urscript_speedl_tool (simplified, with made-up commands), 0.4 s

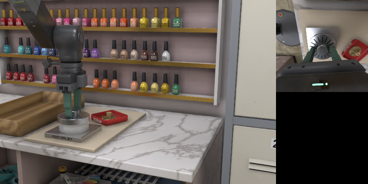R -202 279 997, 0 100 0, 28 0 96, 50. Base. Camera 367, 0 22 98, 100 0 0

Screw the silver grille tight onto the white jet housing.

speedl(in_tool([0.001, -0.002, 0.001, 0.00, -0.01, 0.00]), a=5)
rq_move(232)
set_base([0.000, 0.000, 0.000])
